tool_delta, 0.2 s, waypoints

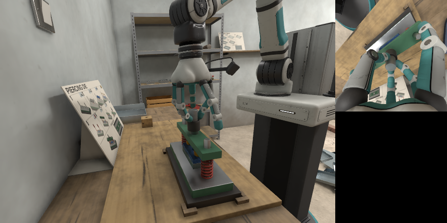R 64 122 402, 3 100 1, -99 3 -15, 18, tips 0 -17 146, 89 -29 145, 9 13 145, -10 14 145, -100 -32 140. Base. Camera 1112, -1 26 97, 100 6 0

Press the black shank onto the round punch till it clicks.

R500500505501500500485t500525483i500500500m486481485r514479484l499499499 B500500500
